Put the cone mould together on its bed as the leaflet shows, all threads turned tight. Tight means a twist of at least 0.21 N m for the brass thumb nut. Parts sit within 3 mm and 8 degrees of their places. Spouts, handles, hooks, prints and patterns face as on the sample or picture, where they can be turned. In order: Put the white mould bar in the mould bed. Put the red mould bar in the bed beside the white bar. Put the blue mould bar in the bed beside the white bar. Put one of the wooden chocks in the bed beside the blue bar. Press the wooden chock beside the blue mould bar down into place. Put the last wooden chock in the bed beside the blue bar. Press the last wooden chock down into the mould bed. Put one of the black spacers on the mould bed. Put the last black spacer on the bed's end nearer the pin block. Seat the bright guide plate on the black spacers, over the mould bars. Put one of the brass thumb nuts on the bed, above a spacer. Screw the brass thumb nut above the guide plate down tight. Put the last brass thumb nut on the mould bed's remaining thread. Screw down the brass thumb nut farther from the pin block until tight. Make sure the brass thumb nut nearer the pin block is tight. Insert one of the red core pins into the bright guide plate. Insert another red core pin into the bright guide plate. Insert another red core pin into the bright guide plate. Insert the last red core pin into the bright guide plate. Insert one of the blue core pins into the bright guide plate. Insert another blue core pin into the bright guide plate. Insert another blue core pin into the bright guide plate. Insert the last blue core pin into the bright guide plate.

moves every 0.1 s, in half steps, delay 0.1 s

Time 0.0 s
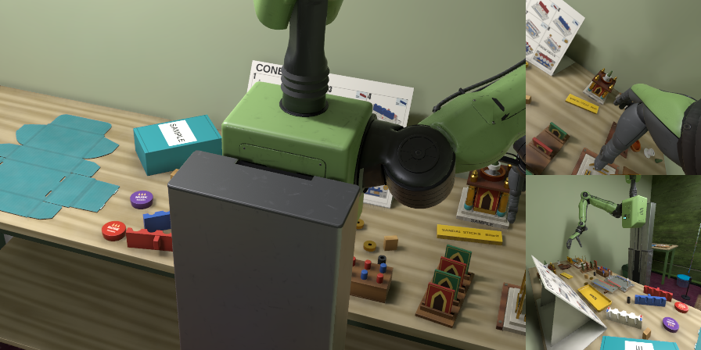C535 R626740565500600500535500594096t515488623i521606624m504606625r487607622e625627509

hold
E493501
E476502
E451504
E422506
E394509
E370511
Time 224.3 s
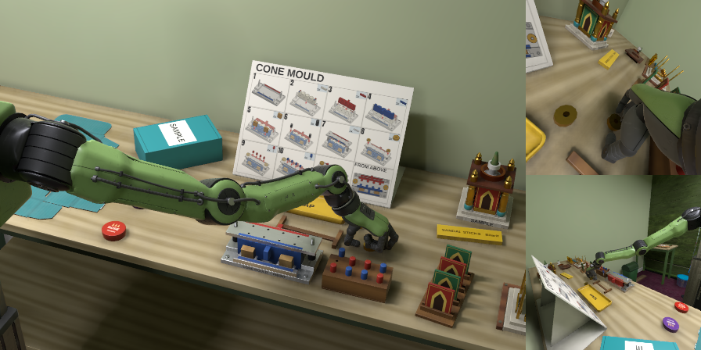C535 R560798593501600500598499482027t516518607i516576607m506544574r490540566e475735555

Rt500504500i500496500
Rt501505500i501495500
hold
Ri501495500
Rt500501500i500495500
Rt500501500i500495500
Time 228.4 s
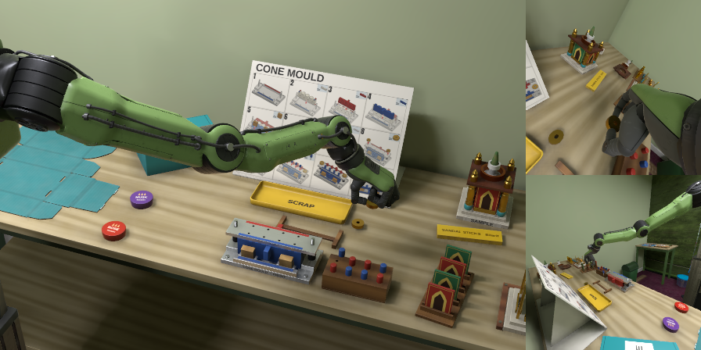C535 R560767593500600500598500482014t518525607i519562608m506545563r490542556e475704555

R487500495500506502500
R473504491498514502500
R458508485498520502500
R445510480498526502500
R433512475498530502500
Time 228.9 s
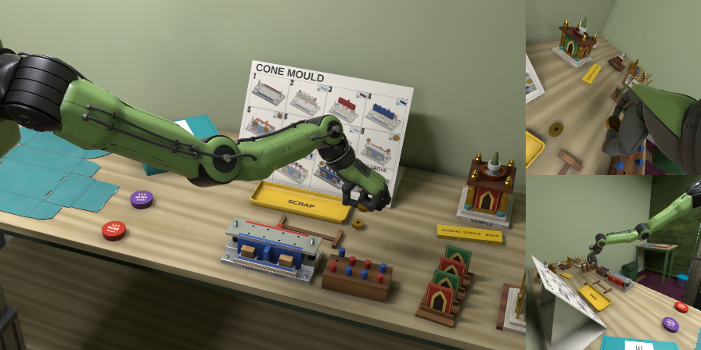C535 R554768590499600499596500470014t518525607i519562608m506545563r490542556e474709551

R426512472498532500500
R422512468498532498500
R424514466498532498500
R436516467498528498500
R449518472500522498500
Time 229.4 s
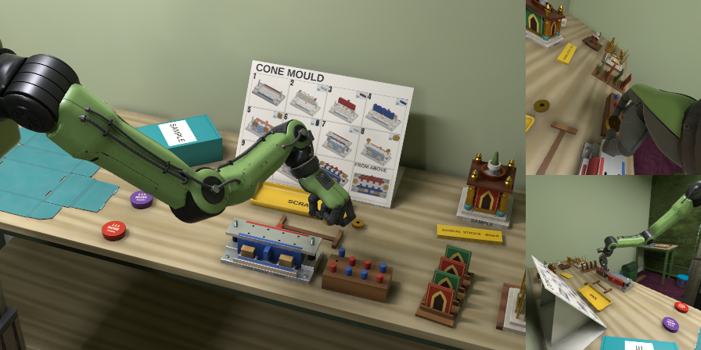C535 R534772582500600497583498444014t518525607i519562608m506545563r490542556e468719539

R461518476500516498500
R474514481500512498500
R485506490
hold
hold
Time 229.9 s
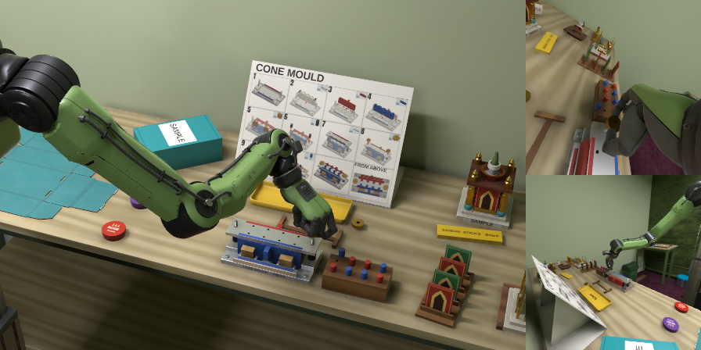C535 R526775577503600497576496435014t518525607i519562608m506545563r490542556e465723532

hold
hold
R502510500498498502500
R504518502498494504500
R502518502498492504500
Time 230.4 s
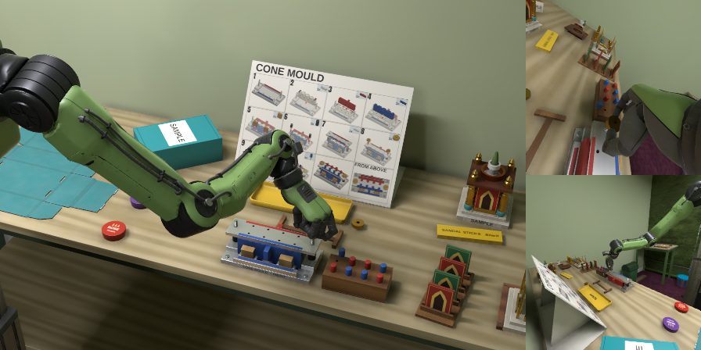C535 R527777577501600497577497436014t518525607i519562608m506545563r490542556e465723533

R500514502500490500500
R500514500502490500500
R500512500500490500500
hold
hold
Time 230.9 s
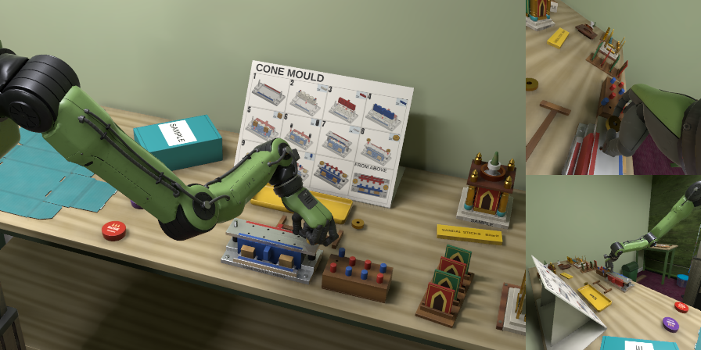C535 R527780577500600496582498443014t517525607i519562608m506545563r490542556e464724532

R502502500
hold
R502502500502500500500t499502499i500494498
R502502502504502498500t500501500i500499500
R502502502504504498500t500498500i500502500
Rt500497500i500503500
Rt500496499i500504499
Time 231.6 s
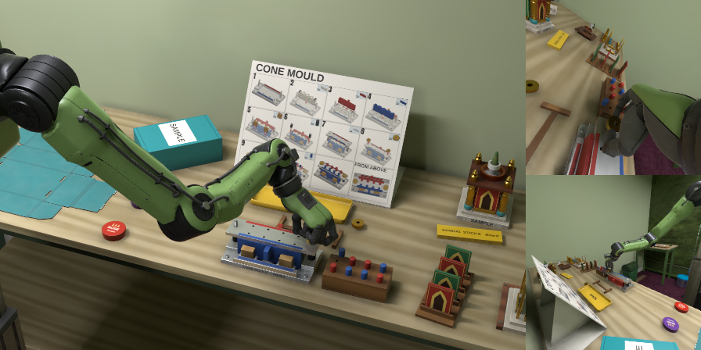C535 R527780577502600498581497442015t517524607i519563609m506545563r490542556e464724531

Rt499493500i499511499m500499503r500499502
R498496502t497486508i497518505m500500506r500499505
R496492502t498485515i497522517m500500506r500499506
R496490504t500486515i498517516m500500506r500499506
R496492504t501493509m500499505r500499505
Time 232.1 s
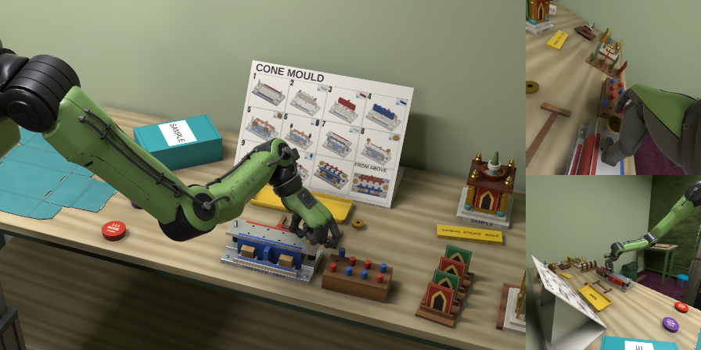C535 R527780578502600498581498442040t515509615i516583616m506544568r490541560e464724532

R494496505t500493504i500501502m500499504
R494498503t502495501r500500502
R496496502t502494499
R498494500t504497499
R498492498t499499500
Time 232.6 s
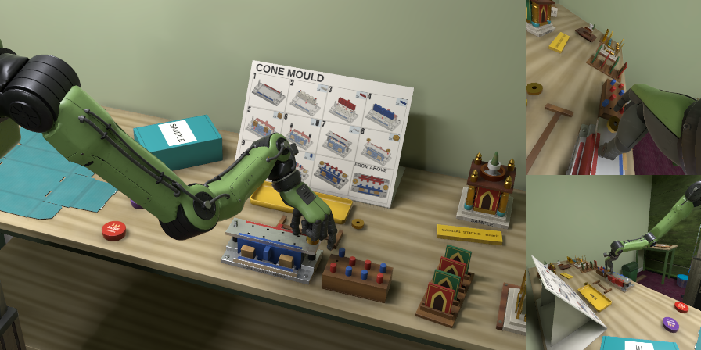C535 R526778579501600498581498442050t516502624i516591625m506543574r490540566e464724532

Rt498501500
R494498505
R485500514502498502500t499501500m500500501
R478498517502496502500
R475498515502498502500
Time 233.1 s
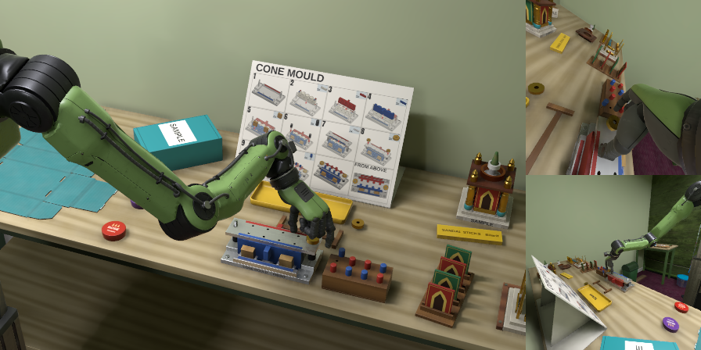C535 R524777580501600499582499442050t515502624i516591625m506543574r490540566e463724532

R473500507
R472500497
R471502495i499497500
R472500499
R475498507500498502500i499491501
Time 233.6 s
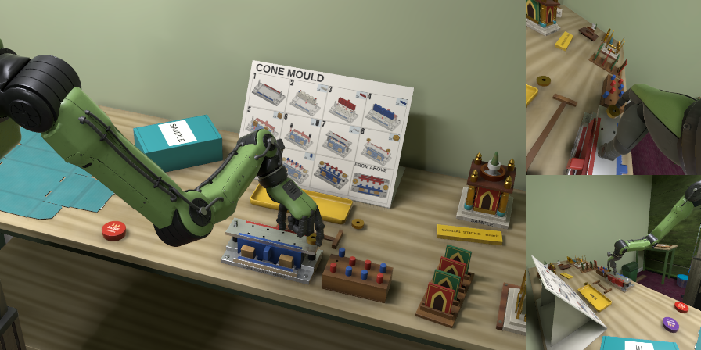C535 R518777581500600500582500443053t515502624i516598624m506543574r490540566e461726530

R480498516502496502500i500490502
R489498525504496504500i501489502
R499496530504496504500i503488502
R512498535i505489502
R524500536504492502500i505494501
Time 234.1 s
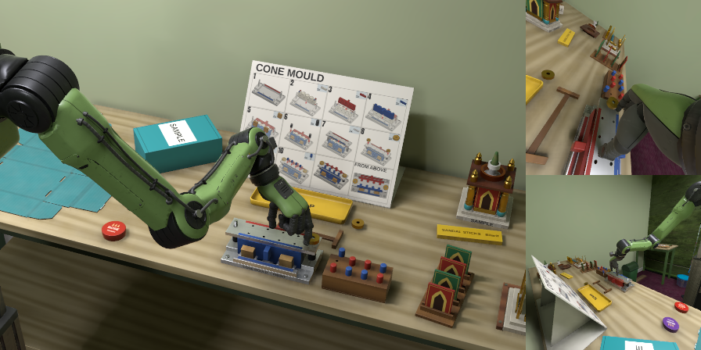C535 R513776583498600501582502443049t515502624i512590625m506543574r490540566e460727531

R531502523i504502501
R527504505500498500500i502505500
R519500494500500498500i500506499
R515498486498502496500i499508499
R508500479i498508499
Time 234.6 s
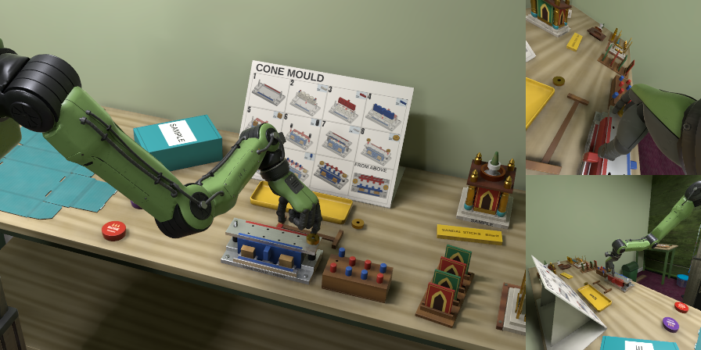C535 R519777588497600503584504446047t515502624i517585626m506543574r490540566e461726536

R501504474496504496500i497507499
R491504471i497507499
R479502472496504498500
R472500483i496499500
R472500497500502500500i496495500
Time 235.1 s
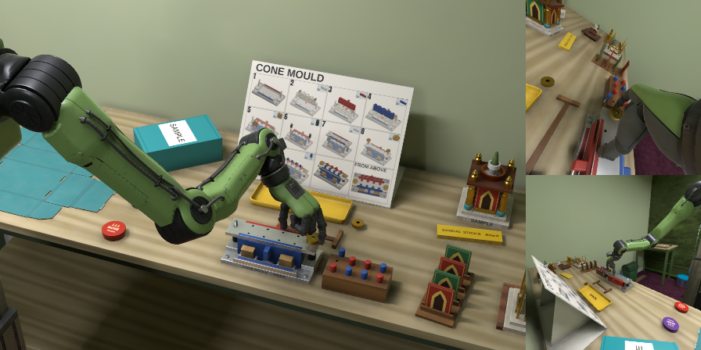C535 R519777582500600500583500444054t515502624i517598624m506543574r490540566e461726531

R478500502i497493501
Ri499491501
Ri501490502
Ri502491501
Ri503491501
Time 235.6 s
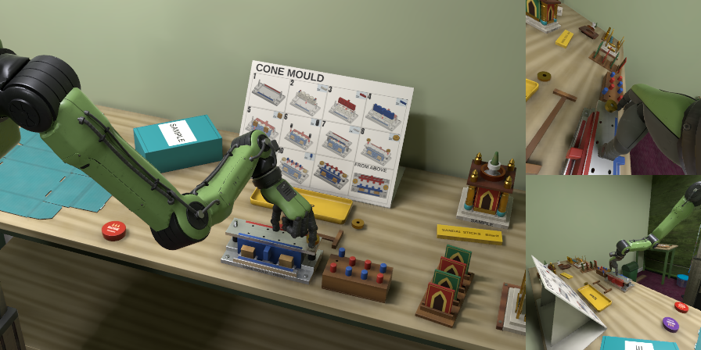C535 R515777581500600500582500443052t515502624i512595624m506543574r490540566e460727529

Ri503492501
hold
R497498508i504494501
R494498515502498502500i504494501
R493498523504496502500
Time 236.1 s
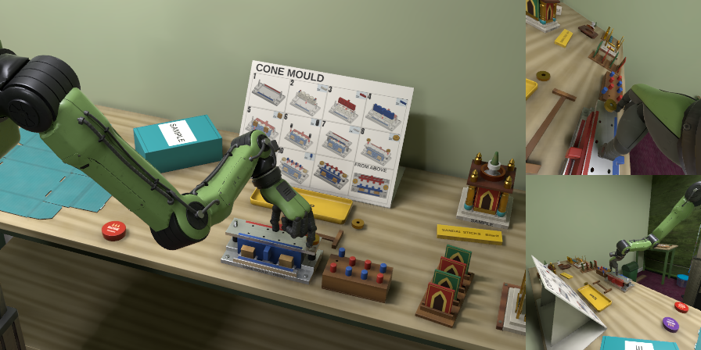C535 R515777581500600500582500443050t515502624i513591625m506543574r490540566e460727529

R497498530504494502500i504495502
R506498534504494504500i505497502
R518498534504494502500i506500501
R525502523i505505500
R525502509i502507499
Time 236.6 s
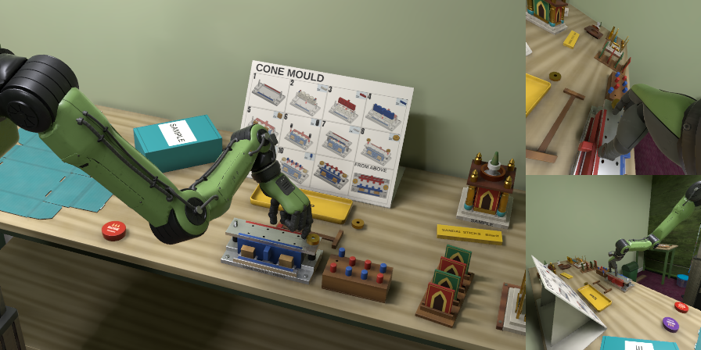C535 R515776587497600502583503445046t515502624i516582627m506543574r490540566e460727534

R522500500i500507499
R517500490500500498500
R510500483498502496500i499505499
R502502480i498503499
R495502476496504498500
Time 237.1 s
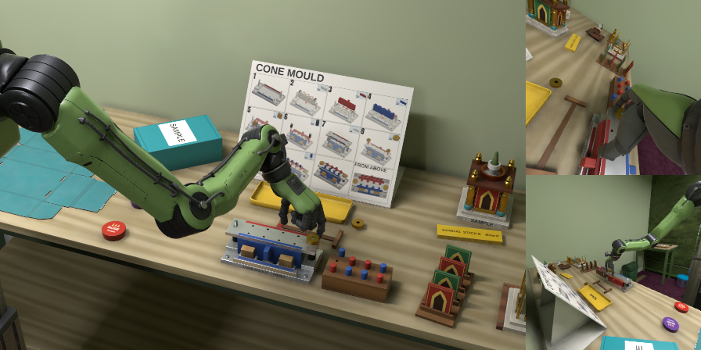C535 R520777586499600502584502445049t515502624i519590626m506543574r490540566e462726535

R485502473496504498500i496502500
R477500478498504498500
R473500489i496495501
R472498501i495492501
R475498511502498502500i496490501
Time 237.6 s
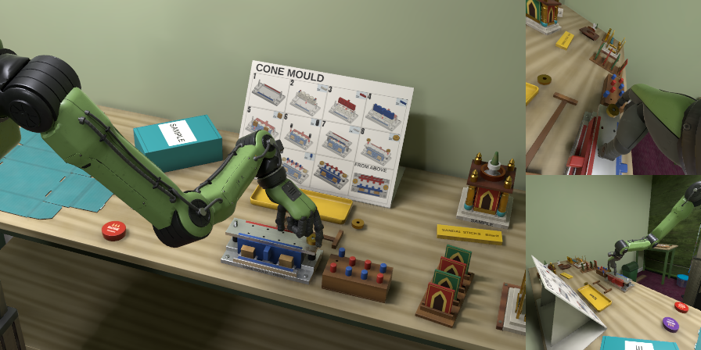C535 R517777581500600500582500443054t515502624i516599624m506543574r490540566e461726530

R482498520502498504500i499489501
R493498527502496504500i502489502
R504496532504496504500i503488502
R514498537506494501500
R526500537i503494500
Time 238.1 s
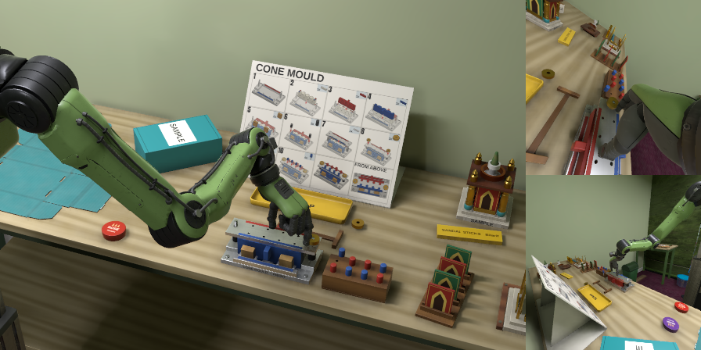C535 R513777583497600501582503443049t515502624i512590625m506543574r490540566e460727532

R533504522i503503500
R528502503i503506500
R517500488498500498500i501507500
R510498479498502496500i500508499
R503502475498504496500i498509499
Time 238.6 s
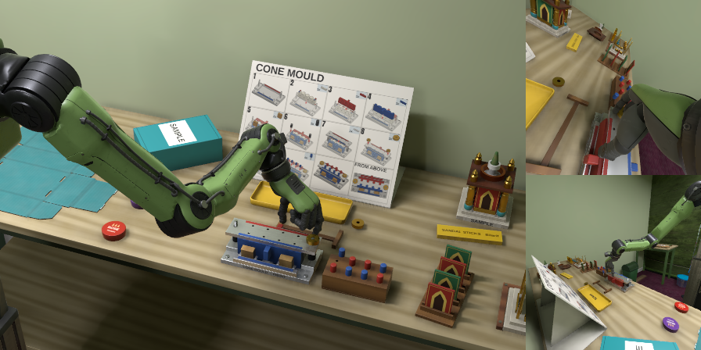C535 R520777587498600502584503445046t515502624i517584626m506543574r490540566e461726536

R497502470496504496500i498511499
R485502469496504498500i497508499
R475500477
R473500489i496498500
R472498503i496495500
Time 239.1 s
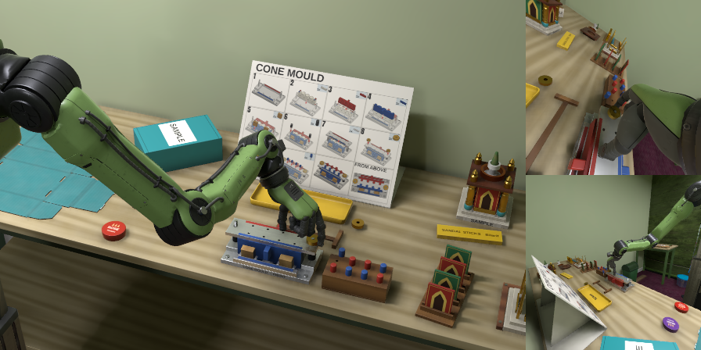C535 R519777581500600500583500444054t515502624i517599624m506543574r490540566e461726530

R479498512502500502500i497493501
R486498520502498504500i499491501
R493496527504496504500i502490502
R502496532504494504500i503489502
R514498537i504488502
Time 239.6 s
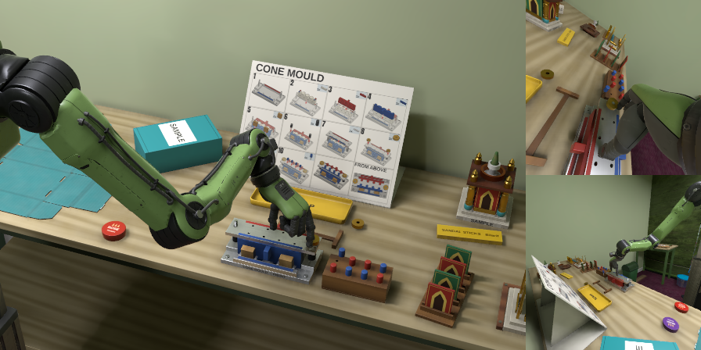C535 R514777582498600501582502443053t515502624i511598624m506543574r490540566e460728531

R528500537506492499500i504490502
R536500536i505490502
R540502536506488497500i506491501
R537502540i506494501
Ri507496501
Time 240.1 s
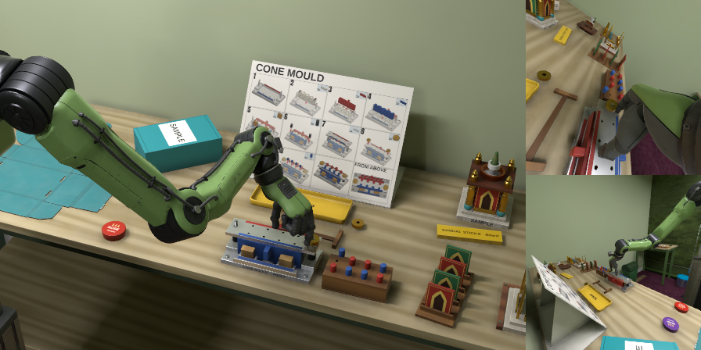C535 R515777582497600500580503440048t515502624i512588625m506543574r490540566e461727534

Ri507498501
Ri508499501
R529502545
R533504539506484497500i509500501
R537504528506486495500i510501501
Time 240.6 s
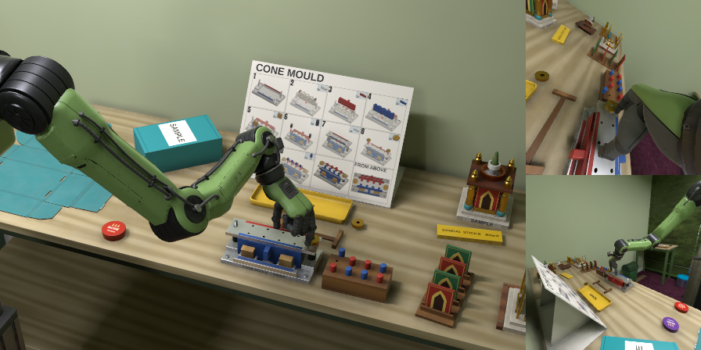C535 R516777582497600500580502440048t515502624i512587625m506543574r490540566e461726534

R532504521506486495500i511502501
R515506510502490498500
R487504493498494498500i504491501
R474496483i500495500
R472496485500498498500i497494500
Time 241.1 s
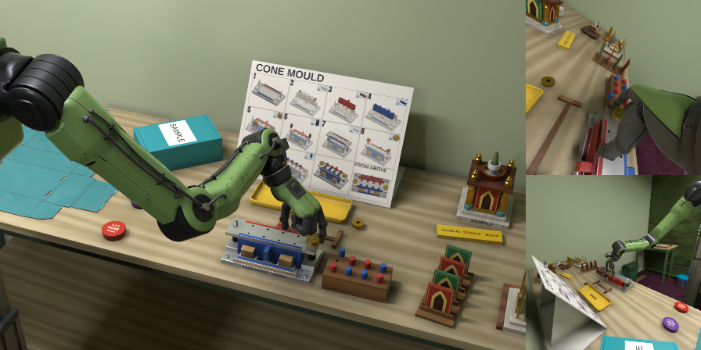C535 R520778584499600500582501443051t515502624i525593626m506543574r490540566e462726533

R473498493i492489501
R473496507500500502500i491485501
R474492521502498502500i493481502
R485492532504496504500i497478502
R498492536i501477502
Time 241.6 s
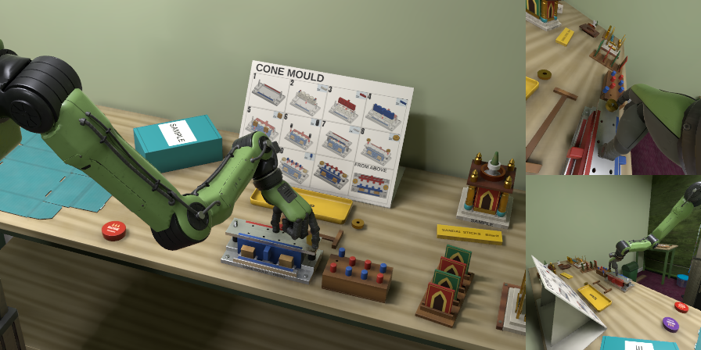C535 R515778581498600500582501443055t515502624i515602623m506543574r490540566e460727530

R512494539504494502500i505480502
R526498533504492500500i505491501
R527504511i501506501
R524498495500500498500i499512500
R517498486i498513499
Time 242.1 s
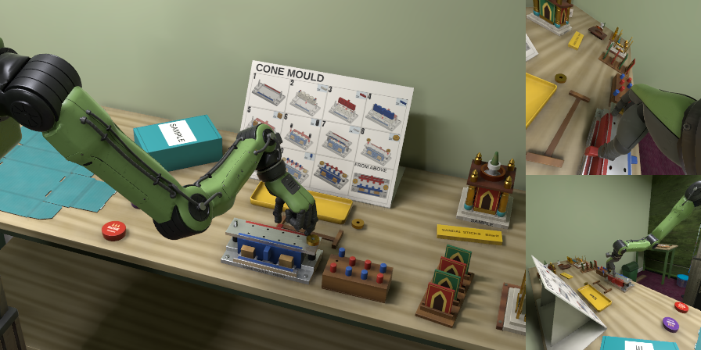C535 R518778589497600503584504446044t515502624i517579626m506543574r490540566e461726535

R512500481498502496500
R503504475496504496500i498508499
R495504470i497508499
R485502469496504498500i496506499
R475500477498504498500
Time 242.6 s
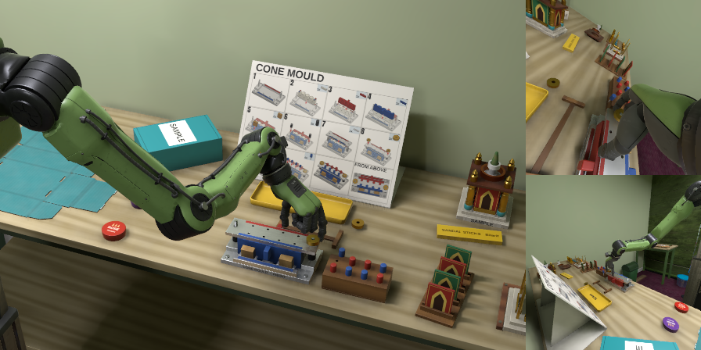C535 R521778584500600501583501445052t515502624i518594625m506543574r490540566e462726533

R471500491i497497500
R472500503500502502500i498495501
R479498512500500502500i500493501
R488498519502498504500i501492501
R495498527504496504500i503490502
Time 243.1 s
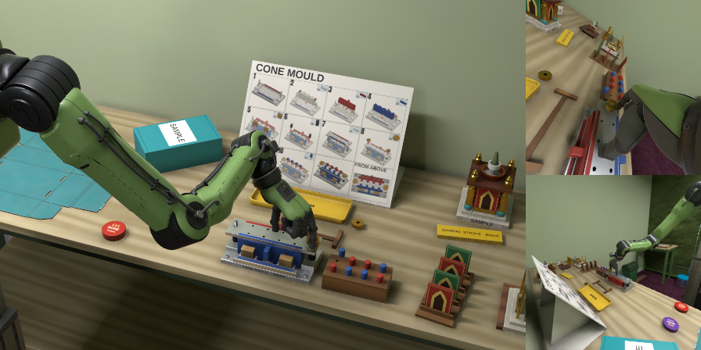C535 R515778581499600501582501443054t515502624i511599624m506543574r490540566e460727529

R502496532504494504500i504489502
R514496537i505488502
R526498537506492499500i505490502
R536500536i506490502
R541500538506488497500
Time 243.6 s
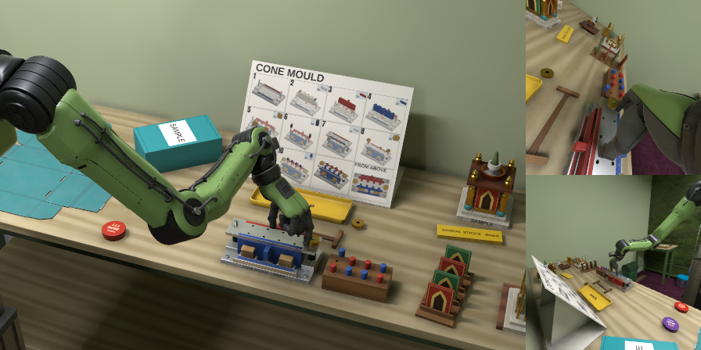C535 R514777583496600501581503441051t515502624i511592625m506543574r490540566e460727533

R537496546506486499500i507494501
R531490557508482499500i507496501
R509510509498500500500t500501500i508497500 B500500500
Ri509496501
R511510511
